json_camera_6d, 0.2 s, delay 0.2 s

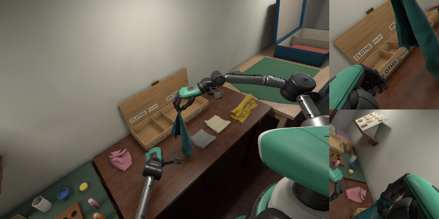R 76 0 810, -29 74 61, -95 -17 -24, 0, tips 16 45 122, 21 57 125, 5 56 124, -12 53 122, -27 55 109. L -15 255 852, 21 54 81, 25 77 -58, 40, tips 15 -20 124, 21 -74 126, 4 -74 125, -12 -75 122, -28 -76 109. Base. Camera 1692, -15 -75 -65
{"right": {"position": [0.076, 0.000, 0.810], "rotation": [0.075, 0.653, -0.753, -0.955, -0.170, -0.243], "gripper": 0.000, "thumb": [0.016, 0.045, 0.122], "index": [0.021, 0.057, 0.125], "middle": [0.005, 0.056, 0.124], "ring": [-0.012, 0.053, 0.122], "little": [-0.027, 0.055, 0.109]}, "left": {"position": [-0.015, 0.255, 0.852], "rotation": [0.945, -0.325, -0.033, 0.246, 0.775, -0.582], "gripper": 0.040, "thumb": [0.015, -0.020, 0.124], "index": [0.021, -0.074, 0.126], "middle": [0.004, -0.074, 0.125], "ring": [-0.012, -0.075, 0.122], "little": [-0.028, -0.076, 0.109]}, "base": [0.000, 0.000, 0.000]}

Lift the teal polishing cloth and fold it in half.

{"right": {"position": [0.076, 0.000, 0.810], "rotation": [0.075, 0.653, -0.754, -0.955, -0.171, -0.243], "gripper": 0.000, "thumb": [0.017, 0.057, 0.116], "index": [0.020, 0.048, 0.121], "middle": [0.005, 0.053, 0.122], "ring": [-0.012, 0.054, 0.122], "little": [-0.027, 0.055, 0.109]}, "left": {"position": [-0.009, 0.240, 0.857], "rotation": [0.869, -0.494, -0.012, 0.384, 0.692, -0.612], "gripper": 0.039, "thumb": [0.015, -0.019, 0.124], "index": [0.021, -0.073, 0.126], "middle": [0.004, -0.073, 0.125], "ring": [-0.012, -0.074, 0.122], "little": [-0.028, -0.077, 0.109]}, "base": [0.000, 0.000, 0.000]}
